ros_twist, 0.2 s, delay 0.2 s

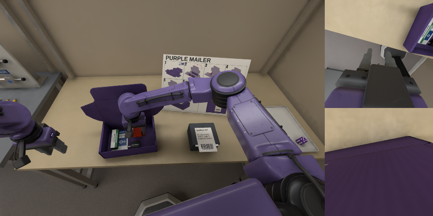R 474 7 35, 0 0 -100, -14 -99 0, 50. L 417 303 143, 1 -1 -100, -14 -99 0, 40. Base. Head -16 52. Camera 122 -21 644, 59 -17 -79, -27 -96 0

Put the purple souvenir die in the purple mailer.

right_twist: {linear: {x: -0.052, y: -0.158, z: 0.112}, angular: {x: -0.02, y: 0.04, z: 0.06}}
right_gripper: {position: 0.050}
left_twist: {linear: {x: 0.000, y: 0.000, z: 0.000}, angular: {x: 0.00, y: 0.00, z: 0.00}}
left_gripper: {position: 0.040}
cmd_vel: {linear: {x: 0.000, y: 0.000}, angular: {z: 0.00}}
head: {pan: 0.00, tilt: 0.00}
